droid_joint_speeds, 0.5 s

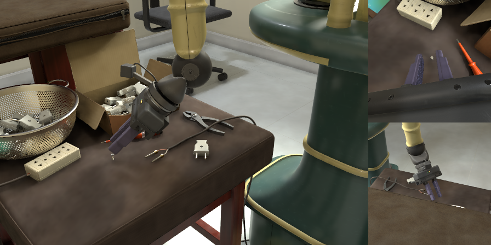R joints -78 63 11 114 40 -49 167, 181 542 42, 44 56 -70, 78 -62 0, 24. Torso joints 513. Camera -411 885 464, 65 -58 -49, -68 -74 -2

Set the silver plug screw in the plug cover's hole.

[0.05, 0.06, 0.03, -0.06, -0.02, -0.01, -0.04, 0.84, 0.001]
